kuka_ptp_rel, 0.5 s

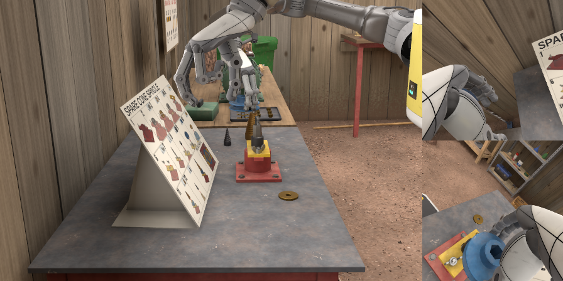R joints 93 65 -80 110 132 -60 -54, 555 -127 193, 1 -1 -100, -31 95 -1, 75, tips 11 5 134, 27 97 136, 7 96 135, -12 47 60. L joints 109 83 -93 101 -98 73 -118, 625 331 306, 0 0 -100, -94 -34 0, 54, tips 13 -16 134, 25 -86 136, 7 -86 135, -11 -44 72. Torso joints 608. Base. Camera 593 1168 474, 4 -96 -29, -100 -3 -3

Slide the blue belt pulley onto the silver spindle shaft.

R: PTP_REL {A1 0.13, A2 -4.62, A3 1.41, A4 1.27, A5 1.46, A6 -3.18, A7 -5.61}
R: GRIP(59.8)
R: SET_index({index_x -1.2, index_y -0.6, index_z -0.1})
L: GRIP(53.7)
